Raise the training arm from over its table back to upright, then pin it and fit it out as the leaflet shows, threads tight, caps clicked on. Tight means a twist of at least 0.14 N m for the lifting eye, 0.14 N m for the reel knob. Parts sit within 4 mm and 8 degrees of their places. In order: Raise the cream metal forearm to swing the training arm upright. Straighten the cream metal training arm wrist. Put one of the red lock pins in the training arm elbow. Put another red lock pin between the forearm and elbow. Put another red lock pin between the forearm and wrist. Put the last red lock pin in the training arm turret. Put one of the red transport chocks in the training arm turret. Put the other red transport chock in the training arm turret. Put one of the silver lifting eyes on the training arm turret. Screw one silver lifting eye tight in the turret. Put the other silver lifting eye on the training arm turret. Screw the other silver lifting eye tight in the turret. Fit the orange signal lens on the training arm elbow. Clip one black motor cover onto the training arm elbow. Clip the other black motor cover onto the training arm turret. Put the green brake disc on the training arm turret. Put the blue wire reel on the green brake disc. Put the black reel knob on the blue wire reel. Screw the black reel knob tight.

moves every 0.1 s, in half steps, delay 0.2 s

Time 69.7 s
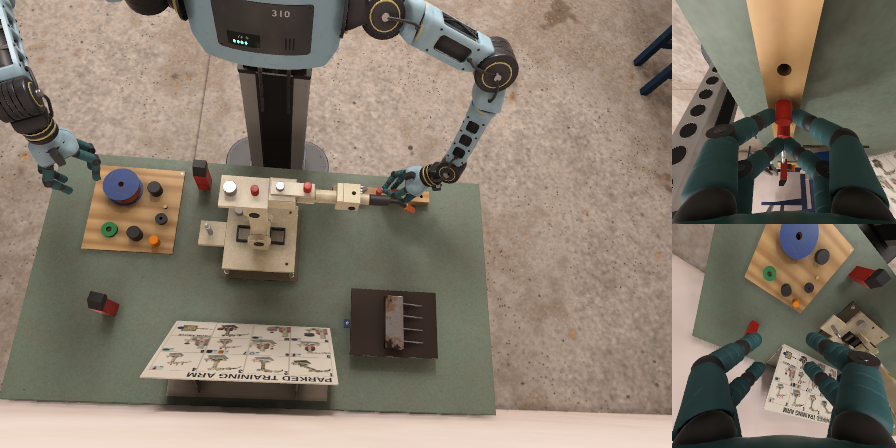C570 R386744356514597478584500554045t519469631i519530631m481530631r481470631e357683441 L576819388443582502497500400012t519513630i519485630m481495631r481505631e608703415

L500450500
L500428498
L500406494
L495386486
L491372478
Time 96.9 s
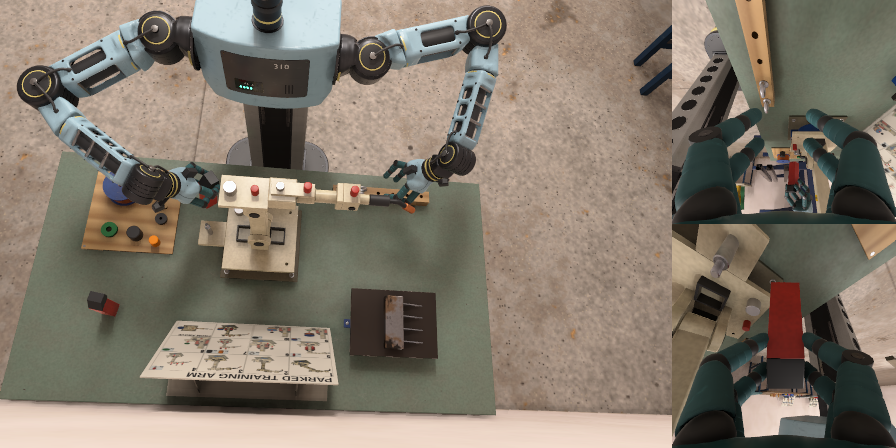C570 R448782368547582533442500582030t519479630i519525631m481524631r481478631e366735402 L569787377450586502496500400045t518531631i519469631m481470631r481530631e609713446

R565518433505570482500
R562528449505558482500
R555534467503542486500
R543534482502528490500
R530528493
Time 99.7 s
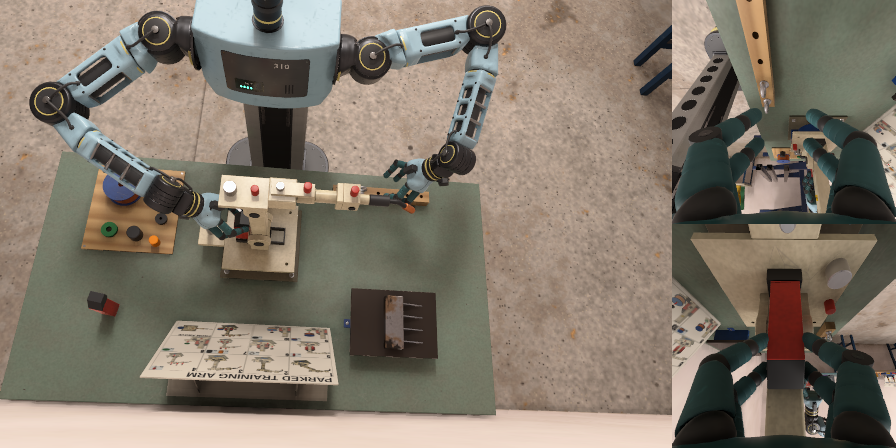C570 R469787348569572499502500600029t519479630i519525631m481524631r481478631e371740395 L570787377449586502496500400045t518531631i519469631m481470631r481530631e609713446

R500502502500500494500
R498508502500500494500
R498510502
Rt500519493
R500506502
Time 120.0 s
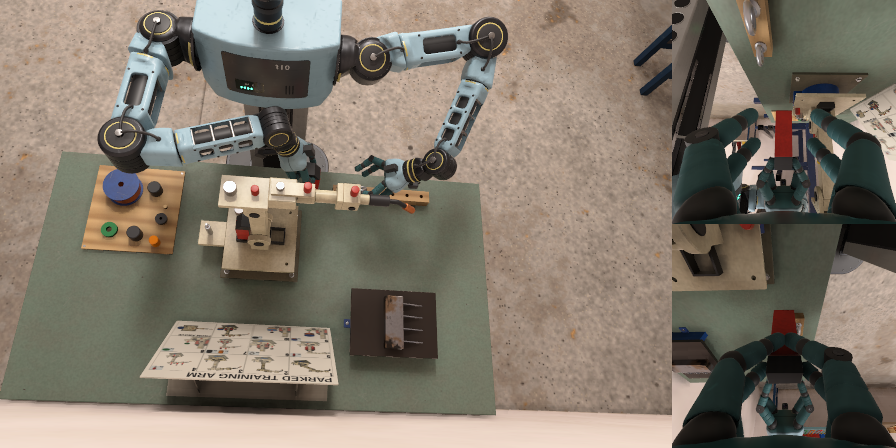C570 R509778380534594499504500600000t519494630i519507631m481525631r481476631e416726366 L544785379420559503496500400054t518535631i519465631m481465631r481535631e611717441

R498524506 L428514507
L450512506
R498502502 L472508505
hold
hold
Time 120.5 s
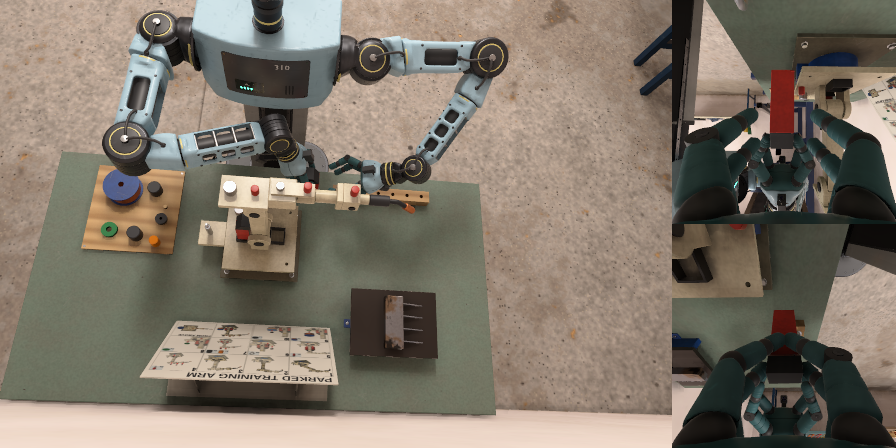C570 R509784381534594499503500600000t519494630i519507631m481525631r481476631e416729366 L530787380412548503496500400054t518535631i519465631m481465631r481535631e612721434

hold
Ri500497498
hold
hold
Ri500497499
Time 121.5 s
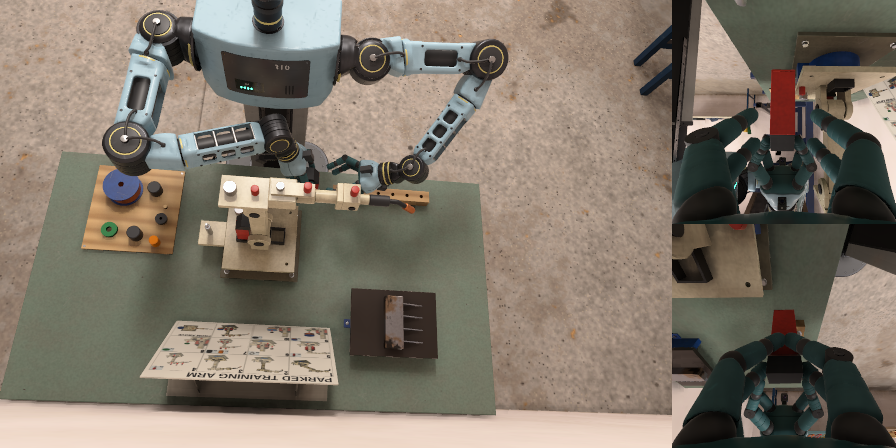C570 R509784381534594499503500600000t519494630i519508630m481525631r481476631e416729366 L529788380412548503497500400054t518535631i519465631m481465631r481535631e612721433

hold
hold
hold
hold
hold
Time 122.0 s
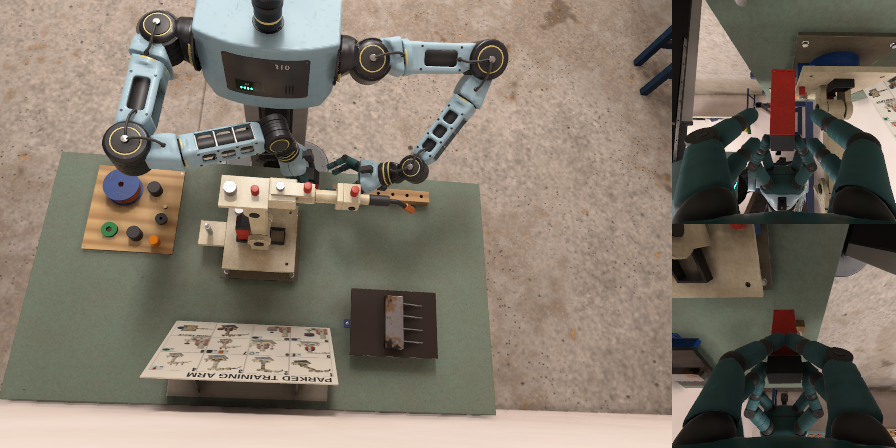C570 R509784381534594499503500600000t519494630i519508630m481525631r481476631e416729366 L529788380412548503497500400054t518535631i519465631m481465631r481535631e612721433

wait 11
Ri500496498
hold
hold
Ri500496499
hold
hold
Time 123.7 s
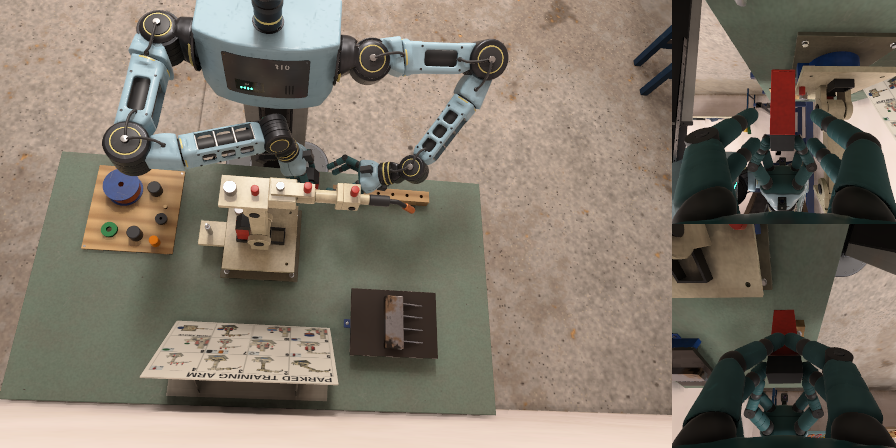C570 R509784381534594499503500600000t519494630i519507630m481525631r481476631e416729366 L529788380412548503497500400054t518535631i519465631m481465631r481535631e612721433

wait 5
L490502502500502502500
L482506503498502504500
L466514506498504508500
L452520506498504508500
Ri500497498 L442524507498504508500
L442526505t500495500i500505500m500505500r500495500
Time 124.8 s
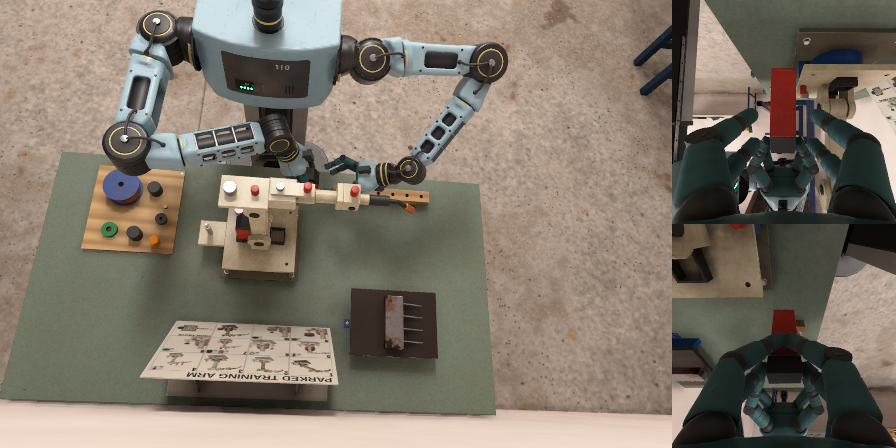C570 R509784381534594499503500600000t519494630i519507630m481525631r481476631e416729366 L527789380411546504496500400054t518535631i519465631m481465631r481535631e612722431

L452520504500502502500
Ri500497499 L466514504t500495500i500505500m500505500r500495500
L480508503t500497499i500504499m500504499r500496499
Lt500491498i500514497m500514497r500486497
Lt500496499i500506499m500506499r500494499
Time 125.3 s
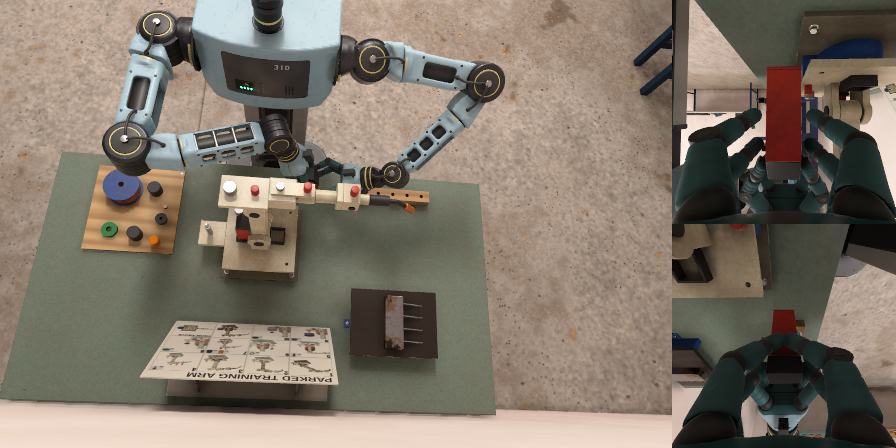C570 R509784381534594499503500600000t519494630i519507630m481525631r481476631e416729366 L517793381410542506493500400045t518531631i519469631m481469631r481531631e612728423

Lt500491498i500513497m500513497r500487497
Lt500486496i500521493m500520493r500479493
Lt500481494i500529488m500529489r500470488
hold
Lm500528488
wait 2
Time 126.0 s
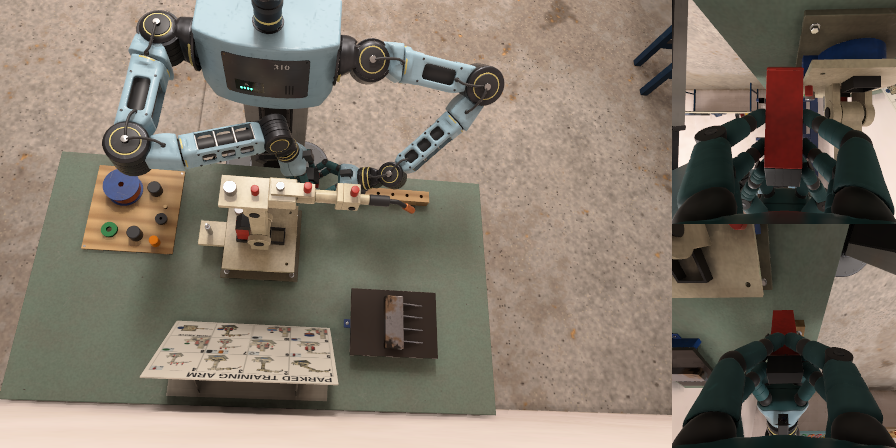C570 R509784381534594498503500600000t519494630i519507630m481525631r481476631e416729366 L516794381410543506493500400030t518523630i519477630m481477630r481523630e612728422

hold
hold
hold
hold
hold
Ri500496498
hold
hold
Ri500496499
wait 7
Rt500498500i500501499m500497499r500503499
R498496502t500485502i500514501m500503500r500496500
Rt500473501i500527501m500509500r500490500
R496494502t500472500i500528500m500510500r500489500
R494488502t500482499
R488476503t500493499i500509499 L498496502
R480454501i500503500 L498490494
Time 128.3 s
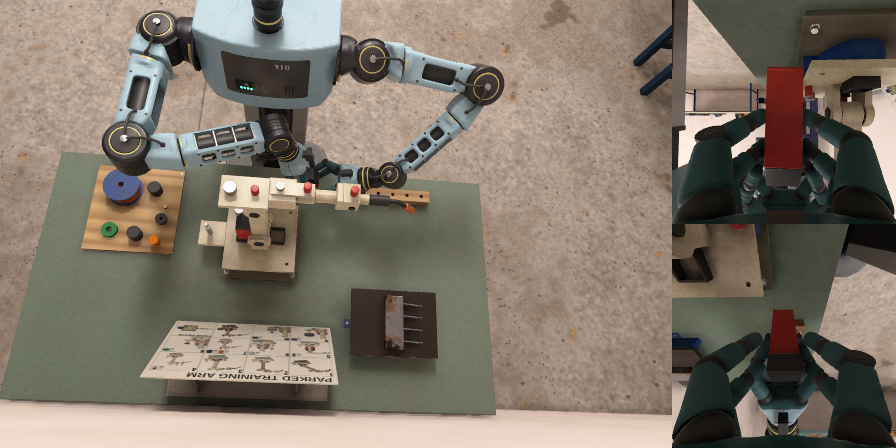C570 R509784381534594499503500600049t519467631i519532631m481533631r481467631e416728366 L516794381410543506493500400030t518523630i519477630m481477630r481523630e612728422

R468430502t500504500i500496500m500496500r500504500 L499480480
R452410498 L498464450
R432400495t500505500i500495500 L492446422498498498500
R407406490i500496500m500496500r500504500 L483438399500498496500
R383420486t500509499i500486498m500486498r500514498 L471438385500496496500e485512427
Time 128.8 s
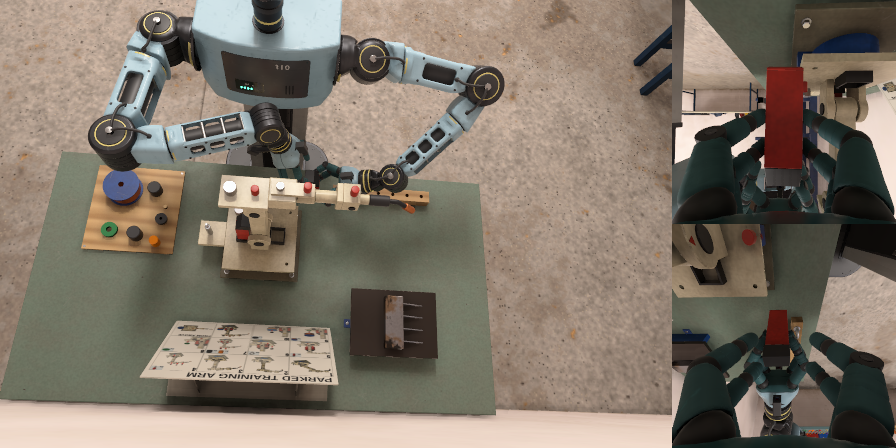C570 R504772381534594498504501600051t519466631i519534631m481532631r481468631e411724367 L516791376410543506493500400030t518523630i519477630m481477630r481523630e611728421

R361442483t500504499i500494499m500494499r500506499 L453458386500496496500e473516405
R347464479t500499500i500501500m500503500r500497500 L435480395500496496500
R337484478502502502500m500507501r500493501 L420512416
R333496478502504502500i500505501 L413536440498496496500
R331508478502510504500 L420548466
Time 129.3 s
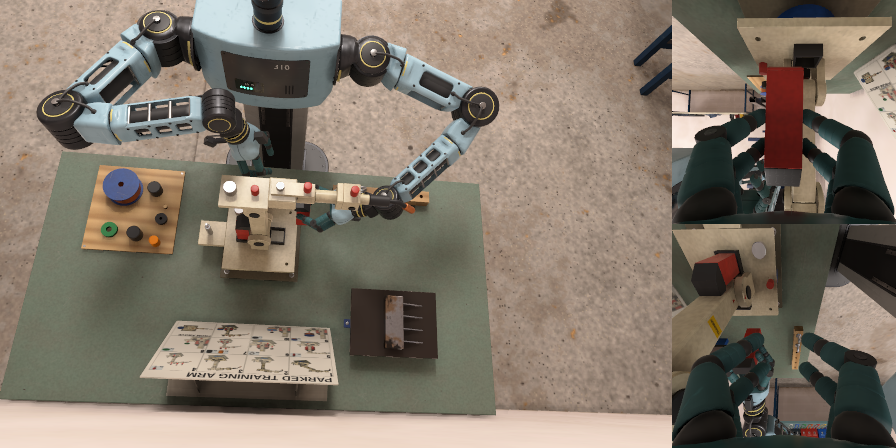C570 R479759377535594498504501600040t519471630i519527630m481527630r481473630e388720377 L509783354411545505495500400030t518523630i519477630m481477630r481523630e608731406

R329516478502518506500 L433548485
R327524476504530508500 L456538496
R323528476504540510500 L472526501
R327532474504548510500 L488516503
R331534476504552510500
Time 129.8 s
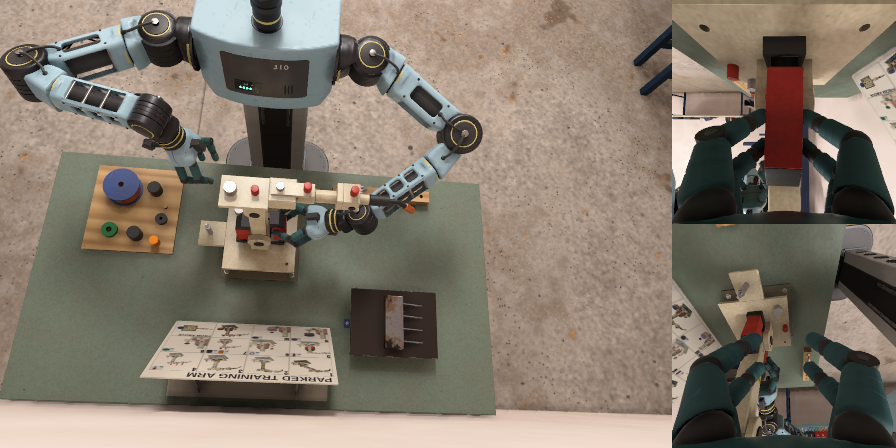C570 R442761371533594495518499598045t519469631i519530631m481530631r481470631e360724413 L494791348412546504496500400030t518523630i519477630m481477630r481523630e599738391

R337538476504554510500
R339542474504554508500
R339546474502554508500
R340552472502554508500e501496566
R350558469500554508500e504498544 L500498502
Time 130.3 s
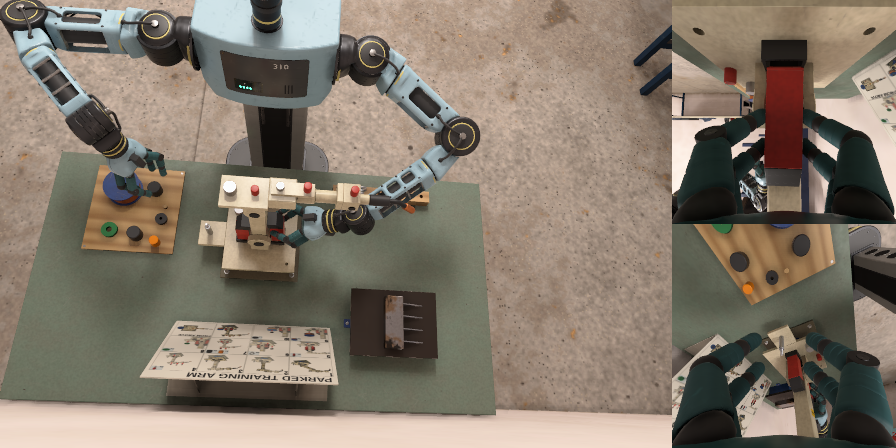C570 R412768365526596488549497587045t519469631i519530631m481530631r481470631e357722434 L494792348412547503496499400030t518523630i519477630m481477630r481523630e598739390

R366562468500554506500e501504524
R402562469500550504500
R441554471498546504500
R479542479498536504500
R503526486498524504500
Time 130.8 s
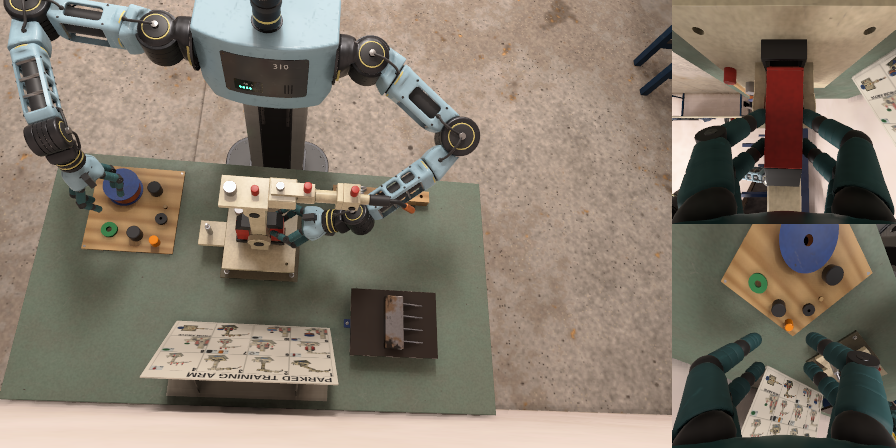C570 R386780358519596481576498565045t519469631i519531631m481530631r481470631e357722443 L494792348412547503496499400030t518523630i519477630m481477630r481523630e598738390

R512514493498514502500
hold
hold
hold
hold
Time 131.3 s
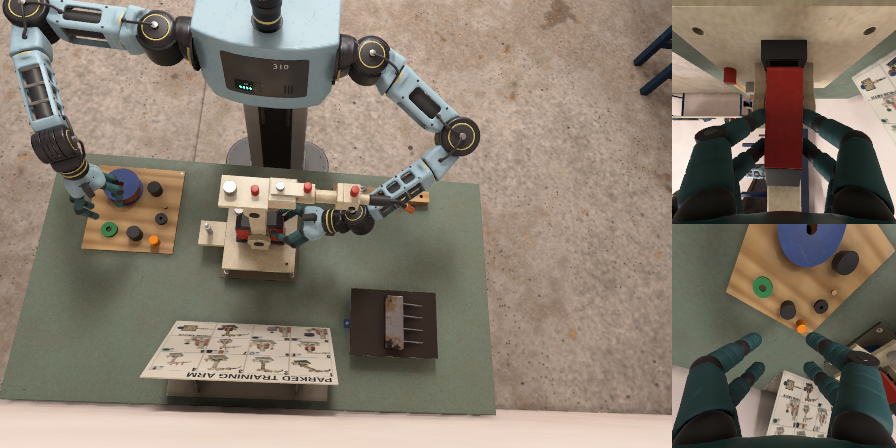C570 R386784356514597478584500554045t519469631i519531631m481530631r481470631e357722441 L494792348412547503496499400030t518523630i519477630m481477630r481523630e598738390

hold
hold
R502498502 L502498502
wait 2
R502498500
L502500502502502502500
L500504500502502504500
L498506500502504506500
L498510502
L500510502502502504500
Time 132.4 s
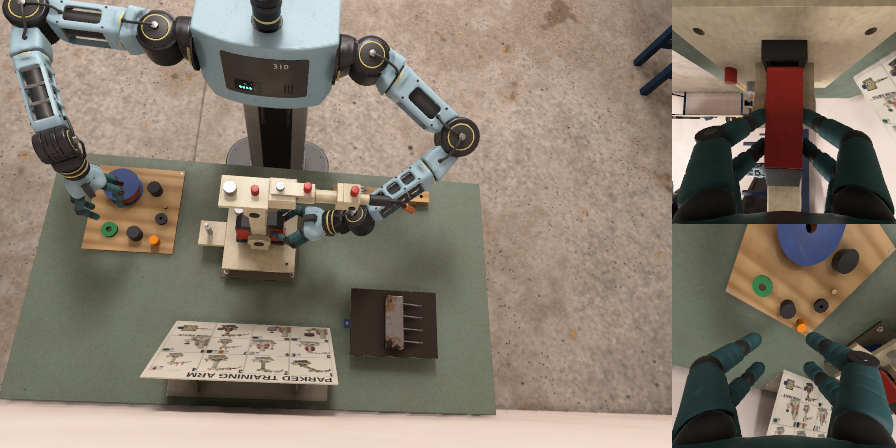C570 R386784355514597478585500553045t519469631i519531631m481530631r481470631e357722440 L494793347411545505495500400030t518523630i519477630m481477630r481523630e598739390

L500510502
L502508502
hold
L500502502
hold
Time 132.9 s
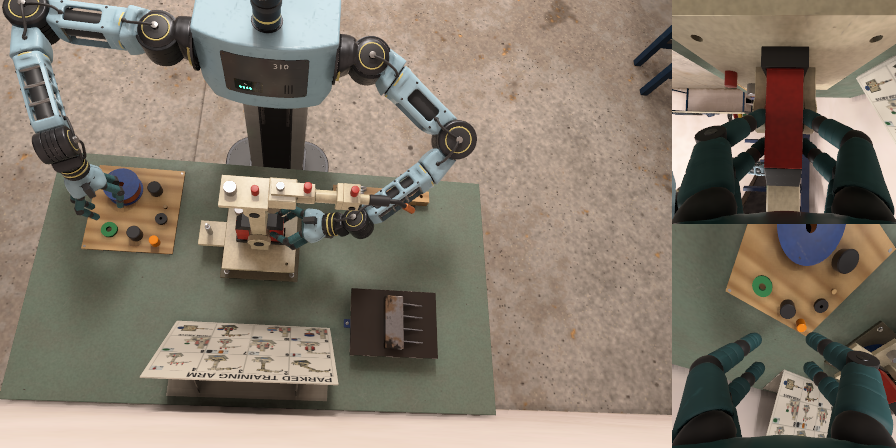C570 R386784355514597478585500553045t519469631i519531631m481530631r481470631e357722440 L494795348410544506494501400030t518523630i519477630m481477630r481523630e597741390

hold
L500500502
L500504502
L502508502
L502512502
L500514502
L500516502
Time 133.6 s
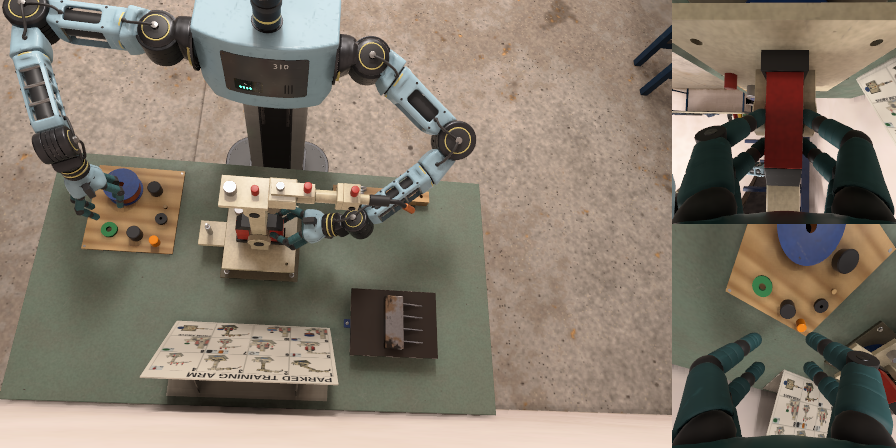C570 R386784355514597478585500553045t519469631i519531631m481530631r481470631e357722440 L494796347410544506494501400030t518523630i519477630m481477630r481523630e597742389

L500514502
L500510502t500488497i500522492m500522492r500478492
Lt500496499i500508498m500508498r500492498
L500500502t500501500i500499500m500499500r500501500
Lt500503500i500497500m500497500r500503500
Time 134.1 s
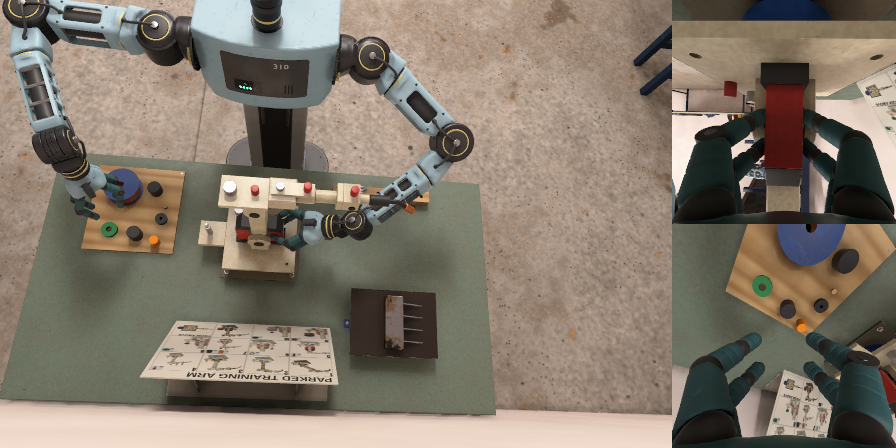C570 R386784355514597478585500553045t519469631i519531631m481530631r481470631e357722440 L493799348410544506494501400030t518523630i519477630m481477630r481523630e596743389

L502498502t500504500i500495500m500495500r500504500
L510496502t500508500i500492500m500492500r500507500
L522490501t500506501i500493501m500493501
L544480502500500498500r500505501
L566472505500500494500t500494501i500504501m500504501r500496501
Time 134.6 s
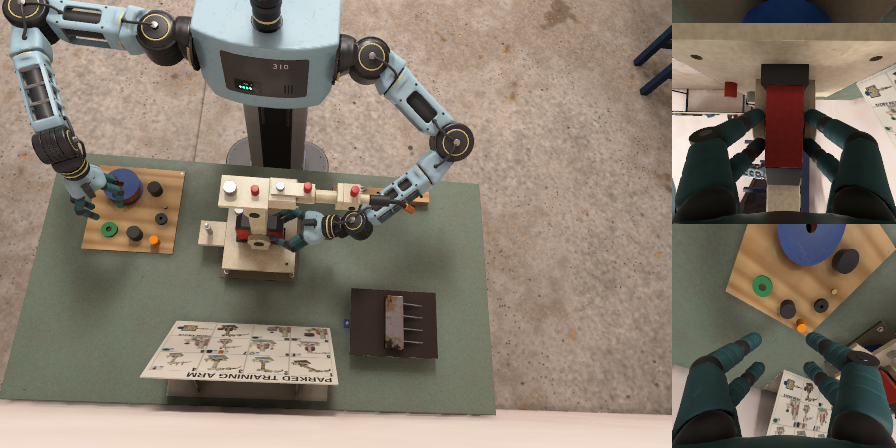C570 R386784355514597478585500553045t519469631i519531631m481530631r481470631e357722440 L494798347410544506494501400044t518531630i519470630m481470630r481530630e596743389

L597466515499500488500t500489500i500510500m500510500r500490500
L619464528497500482500t500495500i500509499m500509499r500491499
L631474550499500478500t500496500i500504500m500504500r500496500
L631486568499500474500t500494499i500508498m500508498r500492498
L624504588499500472500t500486496i500519494m500519494r500481494
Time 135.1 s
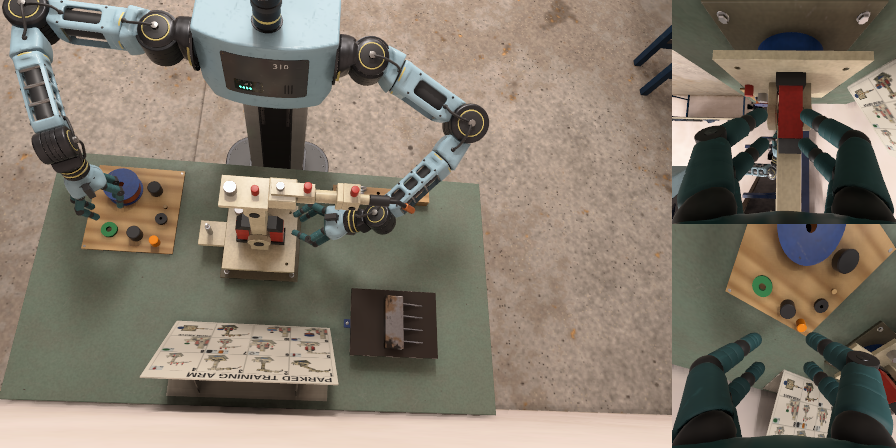C570 R386784355514596478585500553045t519469631i519531631m481530631r481470631e357722440 L511793350414550505495501400033t518525631i519476631m481476631r481524631e604737398

L617518603499500470500t500497499i500505499m500505499r500495499
L607532613499502470500t500504501i500495502m500495502r500505502
L602542621501502470500e510454624
L598554625500502468500e498458616
L594562622498500468500
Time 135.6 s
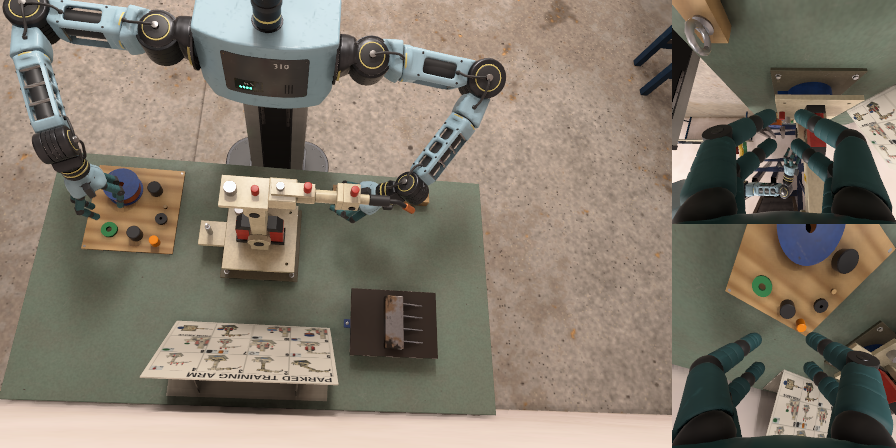C570 R386784355514596478585500553045t519469631i519531631m481530631r481470631e357722440 L535796368425566503496500400021t518520630i519482630m481482630r481518630e612726422

L583564600499500470500
L568558573499500474500
R500500502 L548544542501502480500
L531530517501502486500
L516518503
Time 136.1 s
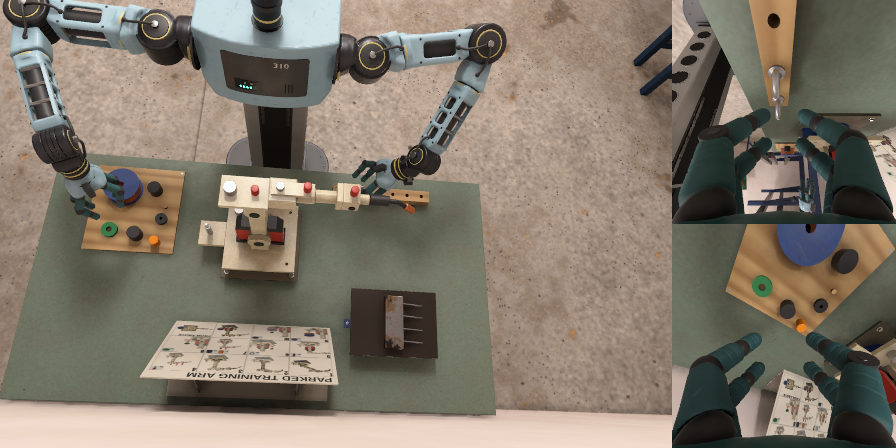C570 R386784355514596478585500553045t519469631i519531631m481530631r481470631e357723440 L552807388439579501497499400027t518522631i519478631m481478631r481522631e610718442

hold
L502502502500500498500
L502500502
hold
hold
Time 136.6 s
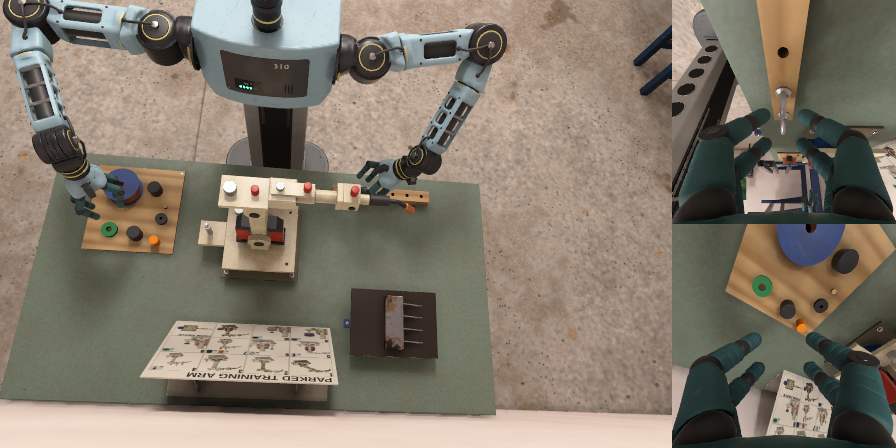C570 R386784355514597478585500553045t519469631i519531631m481530631r481470631e357723440 L555811389443582502496500400027t518522631i519478631m481478631r481522631e610717442

hold
Le501484488
Le501476476
Le500468468
Le500468468
Le498470466
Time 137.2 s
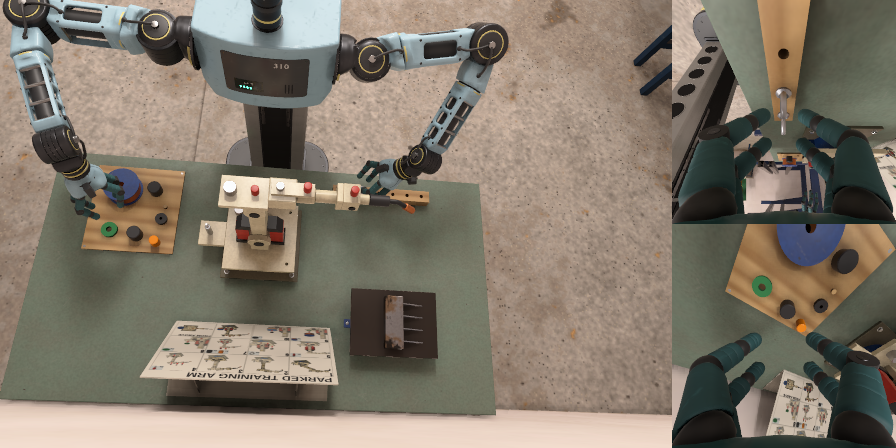C570 R386784355514597478585500553045t519469631i519531631m481530631r481470631e357723440 L555811389443582502496500400028t518522631i519478631m481478631r481522631e611714439

Le498470468
Le497474470
hold
hold
hold
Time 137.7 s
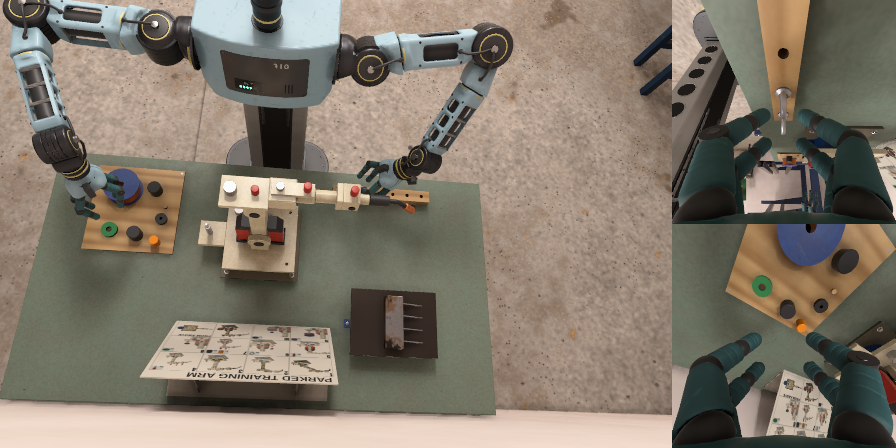C570 R386784355514597478585500553045t519469631i519531631m481530631r481470631e357722440 L555811389443582502496500400028t518522631i519478631m481478631r481522631e610710434

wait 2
L500504502
L498512502
L498522504500502500500
L498532504
L500536502
